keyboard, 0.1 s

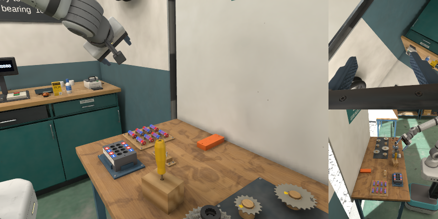R -151 21 674, 8 37 93, -73 65 -19, 82. Camera 446, -1 31 95, 100 3 0

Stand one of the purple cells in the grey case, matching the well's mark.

> d9 f20 w19 k2 q7 l8 x40
